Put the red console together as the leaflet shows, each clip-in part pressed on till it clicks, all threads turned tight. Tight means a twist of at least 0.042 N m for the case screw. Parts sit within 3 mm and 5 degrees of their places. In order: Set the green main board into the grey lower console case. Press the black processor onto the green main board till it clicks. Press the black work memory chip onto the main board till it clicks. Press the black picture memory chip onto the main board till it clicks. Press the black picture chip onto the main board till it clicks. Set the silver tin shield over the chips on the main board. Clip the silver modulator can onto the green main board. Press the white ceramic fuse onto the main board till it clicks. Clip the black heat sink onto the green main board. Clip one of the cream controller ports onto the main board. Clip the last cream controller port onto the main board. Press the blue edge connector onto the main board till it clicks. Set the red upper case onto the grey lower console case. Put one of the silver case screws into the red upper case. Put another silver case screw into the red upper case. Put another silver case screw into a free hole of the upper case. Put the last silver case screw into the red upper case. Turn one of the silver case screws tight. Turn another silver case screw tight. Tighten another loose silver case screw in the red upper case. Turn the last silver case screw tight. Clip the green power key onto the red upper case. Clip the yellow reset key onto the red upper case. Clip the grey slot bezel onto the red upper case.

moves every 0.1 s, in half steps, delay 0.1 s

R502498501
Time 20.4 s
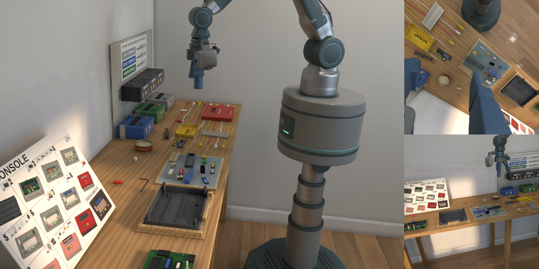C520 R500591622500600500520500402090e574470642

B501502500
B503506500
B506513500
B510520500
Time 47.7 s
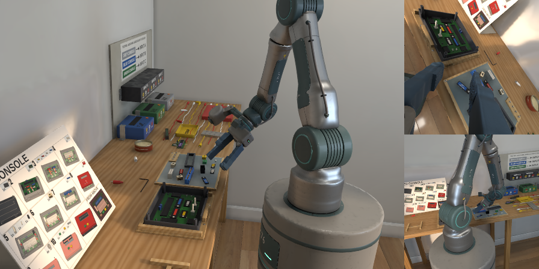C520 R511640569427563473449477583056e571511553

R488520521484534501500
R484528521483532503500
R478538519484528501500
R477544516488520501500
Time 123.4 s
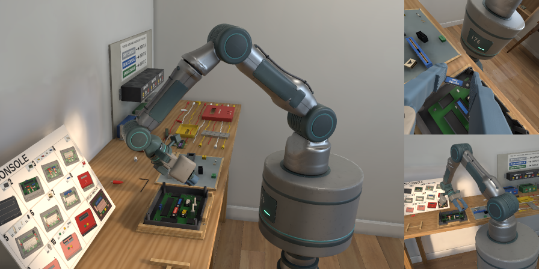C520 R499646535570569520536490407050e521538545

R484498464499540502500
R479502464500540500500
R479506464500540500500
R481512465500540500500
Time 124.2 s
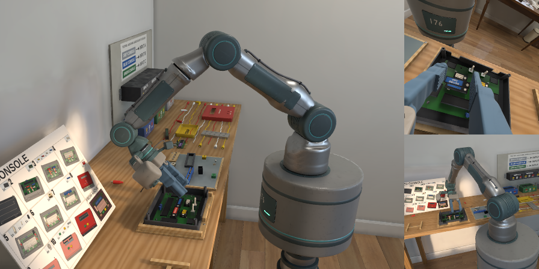C520 R491652521571569484486491401050e514544549

hold
hold
hold
hold
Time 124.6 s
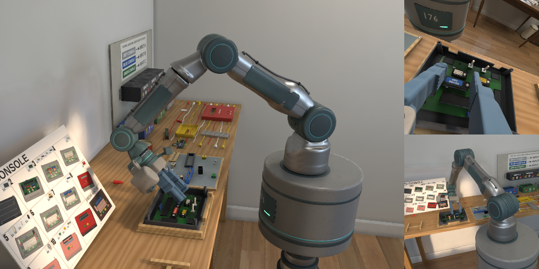C520 R491654521570569482485491402050e514545549

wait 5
R502506501500502500500
R501512503
R501514503
R502510501
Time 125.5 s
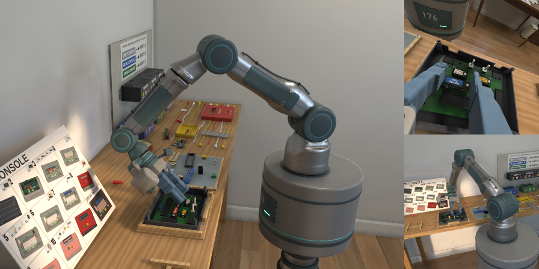C520 R491656521570569482484491402050e513546549

R503506499500500500500
R502500501500500500510
R502498501500500500505
hold
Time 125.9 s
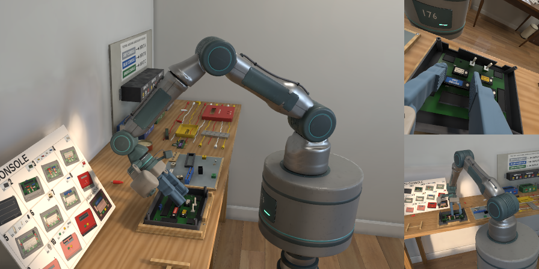C520 R491657521570569482484491402050e513547549

hold
hold
R503490499
R503482499
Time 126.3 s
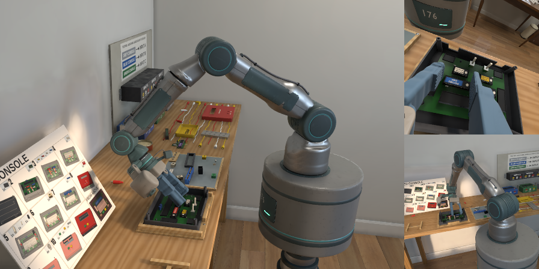C520 R491657521570569482484491402055e513546549

R503480499
R502486505501500498477
R501494527510500498500
R500500548517500497500
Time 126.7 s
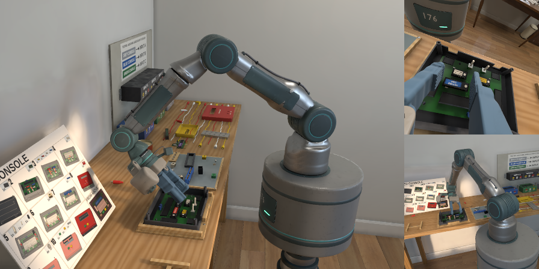C520 R491654522571568482484492402055e514545550

R500502538514500498500
R501506516
R502508501
R502510501
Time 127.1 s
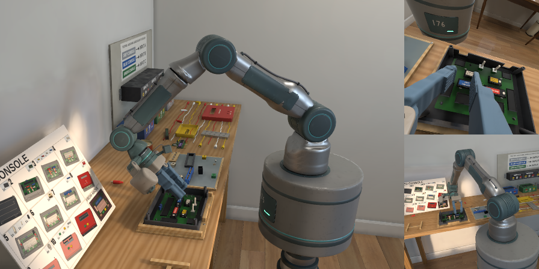C520 R490655528572569488483500401032e513546551

R504512500
R506514501
R506514501
R506512501
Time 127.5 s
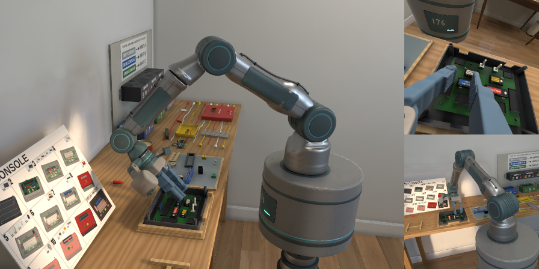C520 R490657527571569488483499401032e512547550

R504504502
R502496501
R501486498
R503478495
R503482495
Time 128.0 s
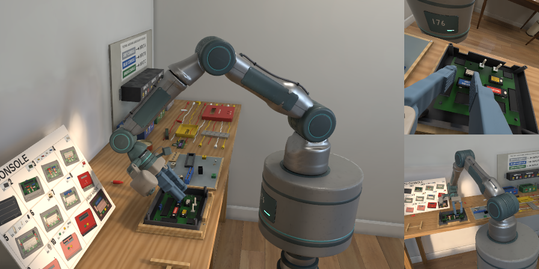C520 R490655527572569488483500401032e513546550

hold
hold
hold
R502488501
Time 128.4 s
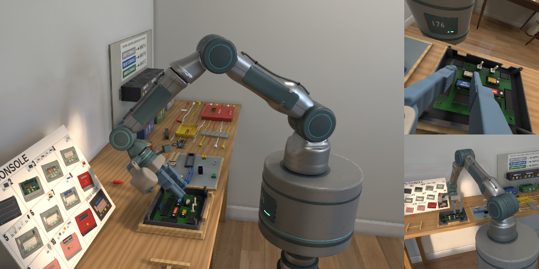C520 R490654527572569488483500401032e514545550

R503478503500500500527
R508468521499500502500
R514468542500500504500
R522476572501502507500
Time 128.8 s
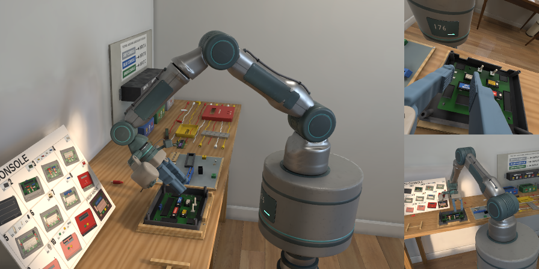C520 R491649531570570488483499401058e517540553

R530486593501502507500
R533494606500502509500
R532496607500502509500
R534496608502502510500
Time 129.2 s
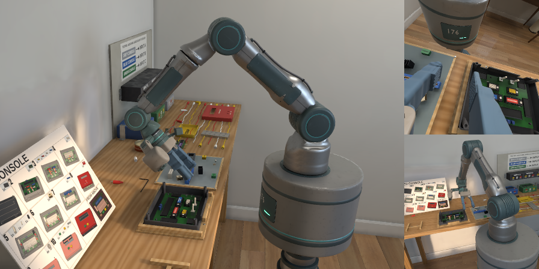C520 R497647552566574486481498402059e522532565

R532496607502502510500
R532496607502502510500
R532496607503502508500
R534496608503500508500
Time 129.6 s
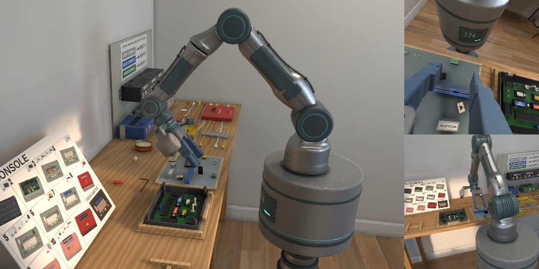C520 R503647575560578485479497402059e529526577

R533496606502500510500
R533496606502502510500
R532496607502502510500
R532496607502502510500
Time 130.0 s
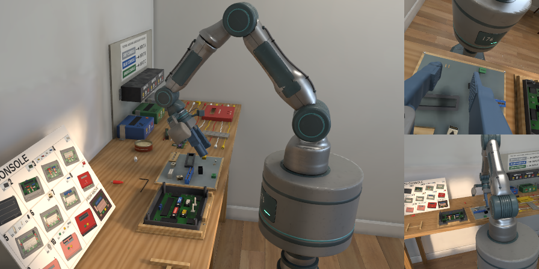C520 R509646597554582484477496403059e535522589

R533496606502502510500
R533496606503502508500
R532496607505500509500
R530496606504500511500
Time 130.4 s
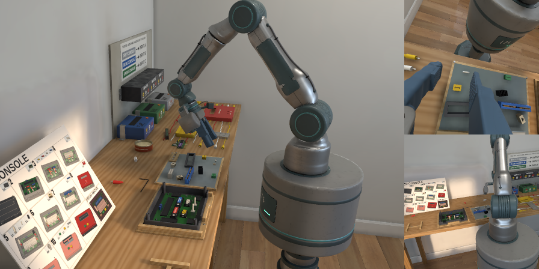C520 R516646620548586483476495403059e542521599

R530496606502502510500
R532496607503502508500
R531496609503502508500
R532496607502502510500
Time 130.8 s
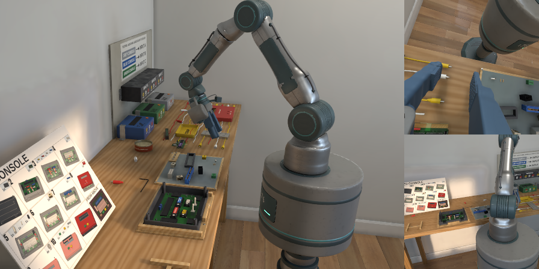C520 R522646643542589482474493404059e548522610

R532496607502502510500
R532496607505502509500
R530496606505502509500
R529498604502502510500
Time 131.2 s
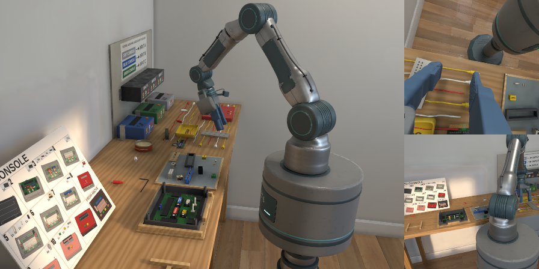C520 R528645666535592482473492404059e553525621

R528502597503502508500
R523512570502500505500
R514518542503500503500
R505514518
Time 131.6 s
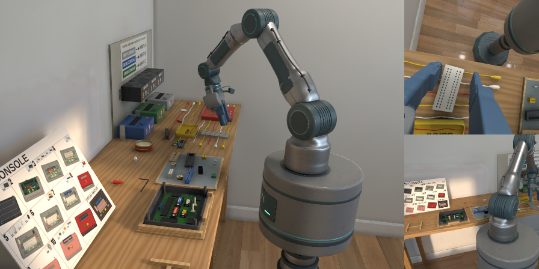C520 R532648681531593482472491404059e556530629

hold
hold
hold
R503498499
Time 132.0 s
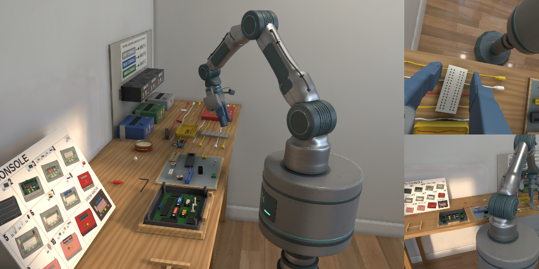C520 R532649682531594483472492404059e555530630

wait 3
R502498496
hold
R503496497
hold
hold
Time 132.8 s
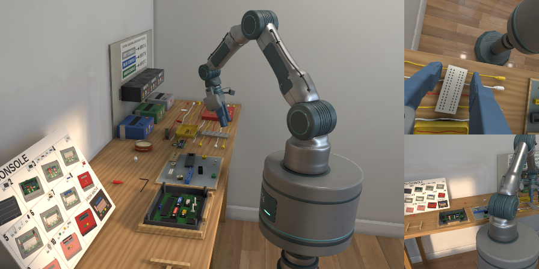C520 R532649682531594483472492404059e556530630

R501498498
R500510500
R499530502
R498544504
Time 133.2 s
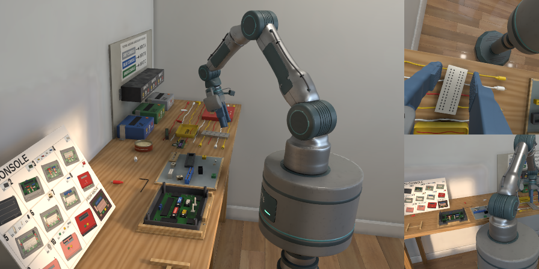C520 R532652682531594483472492404059e555532631

R498546504
R499540502
R500526500
R503516499
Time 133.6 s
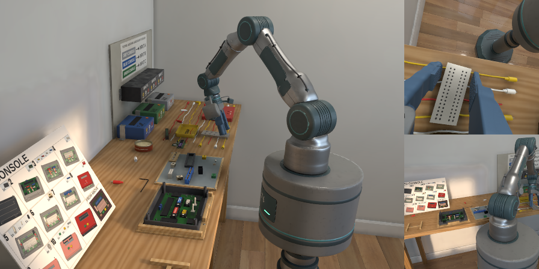C520 R531660683531594483472491404059e552537634

R503512499
R503508499
R502502501
R504498502
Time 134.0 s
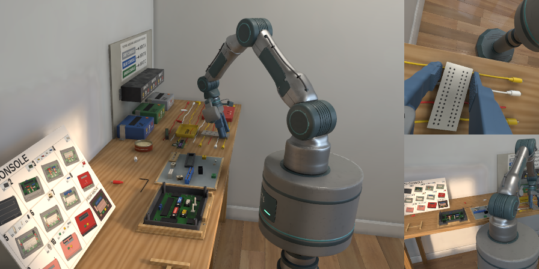C520 R531663683531594483472492404059e552538635

hold
hold
R501498498500500500486
hold
hold
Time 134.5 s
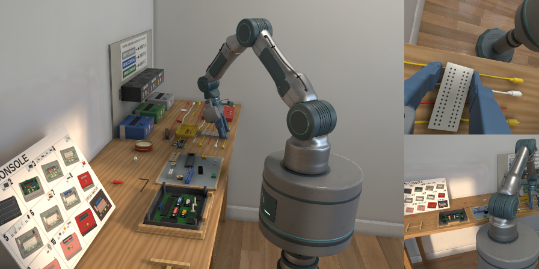C520 R531663683531594483472492404058e552538635

hold
hold
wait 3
R503486499
R502476496
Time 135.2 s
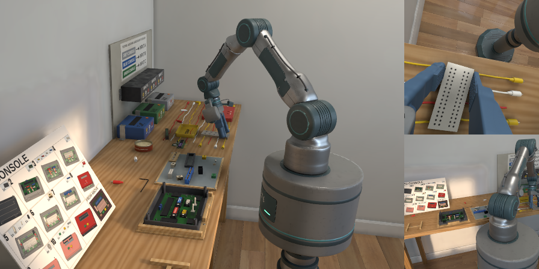C520 R531663683531594483472491404053e552538635

R499462484500496500500
R495456467500490500500
R487458437500480500500
R483470408498472499500
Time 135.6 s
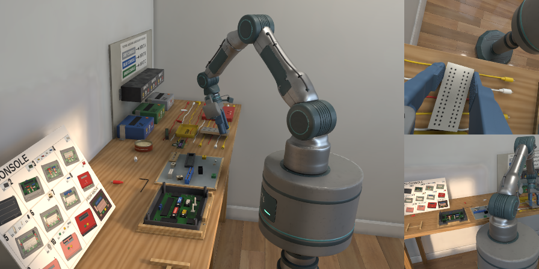C520 R530655679531594485477492403053e553530628

R479480393498466499500
R480486391499466502500
R480488391497468501500
R480488391498468499500
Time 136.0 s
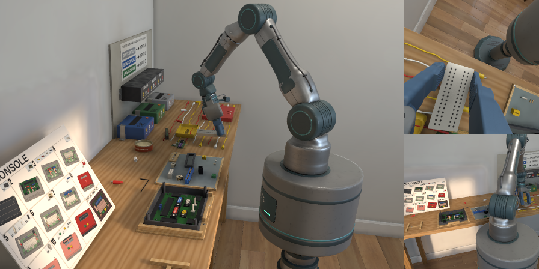C520 R526652657534594493501492400053e551521613

R477488392498466499500
R477488392497466501500
R477488392497466501500
R479488393497468501500
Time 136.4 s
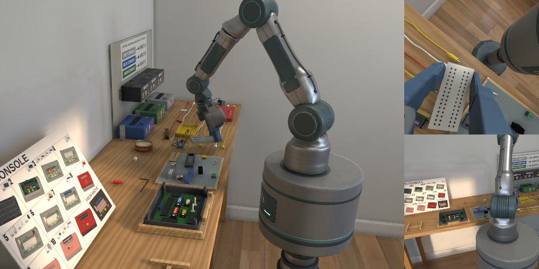C520 R521650634536593501526491404053e550515598

R478490391497468501500
R478490391497466501500
R477488392498466499500
R477488392498468499500
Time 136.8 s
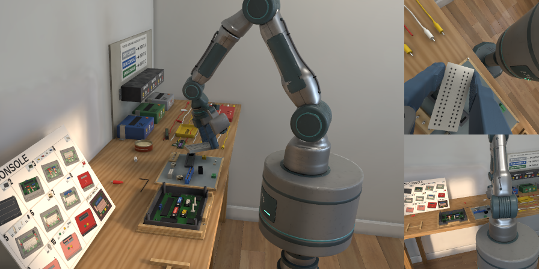C520 R517648611534593510549491413053e550512584

R475488392497468501500
R475490392497466501500
R475490392497466501500
R475488392498468499500
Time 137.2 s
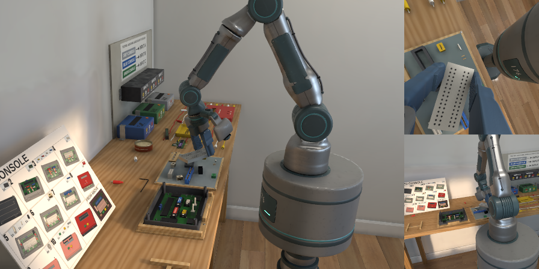C520 R512646588531593519569491428053e551510571

R475488392498468499500
R475488392497466501500
R473490391497466501500
R473488391497468501500
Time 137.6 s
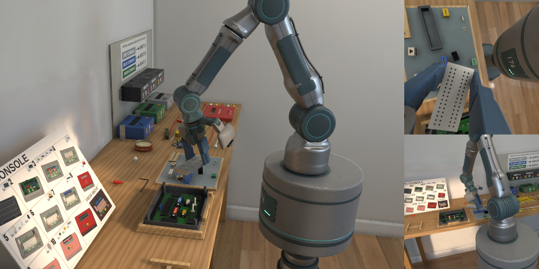C520 R507644565525593526585491448053e551510559

R473490391498468499500
R474492393498466499500
R474504400498468499500
R476516409497472501500
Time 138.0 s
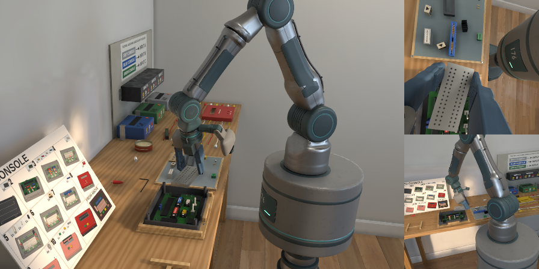C520 R502642543519593531595491470053e550513547

R482530430497480501500
R489540453497486501500
R494546475498492499500
R496542489
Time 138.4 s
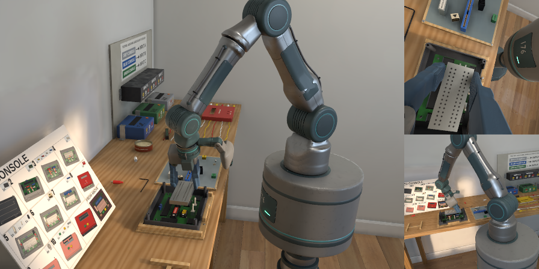C520 R499650529515593533598490483053e544519539

R499526497
hold
hold
R501496503499500502500
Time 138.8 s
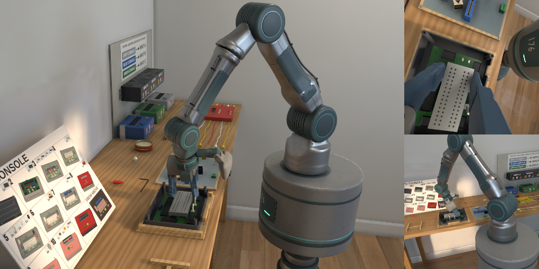C520 R499655528515593533598490484053e543521538

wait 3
R502498501
R501498503
hold
hold
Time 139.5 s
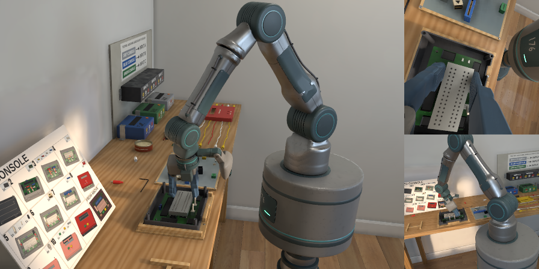C520 R499655529514593533598491484053e543520538

R501498503
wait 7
R501506503
R500514504499500502500
R500516504
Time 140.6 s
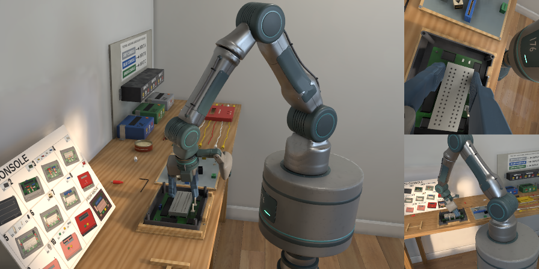C520 R498656529514593533598491484053e542521538

R502512505
R503508503
R502506501
R502504501
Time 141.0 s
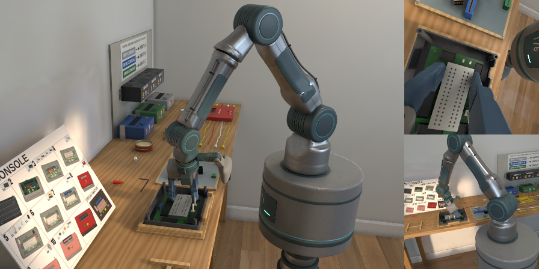C520 R499659529514594533598491484053e540522537

hold
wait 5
R501500503500500500510
R501500503500500500504
hold
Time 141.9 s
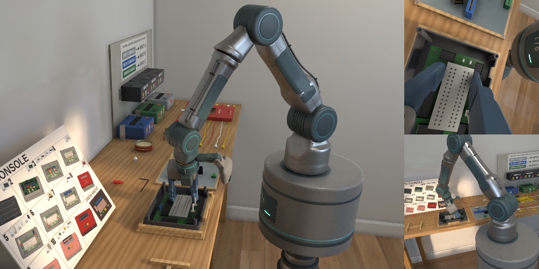C520 R498659529513594533598492484058e540522537

R504498502
R504490502
R504482502
R500470504500502500500
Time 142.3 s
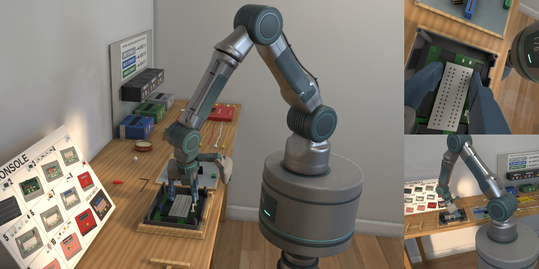C520 R499658529513594533598492484057e541521537

R498460510499508502500
R493460519497518505491
R488468530497528507500
R483478536497534507500
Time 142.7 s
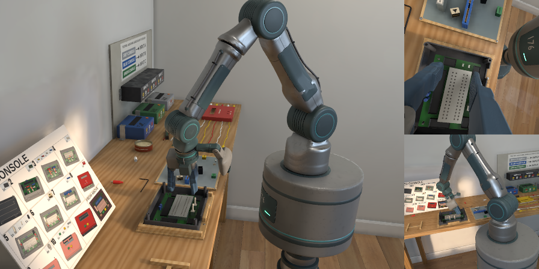C520 R497650533514595530596495472048e545518542

R483486536497534507500
R483492536496536509500
R485496537498536510500
R485498537498536510500
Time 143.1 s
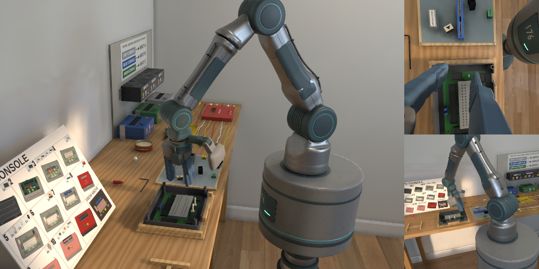C520 R493649540515596523586499448048e544516549

R483500536496534509500
R483502536496534509500
R483502536497536507500
R483502536498536508500
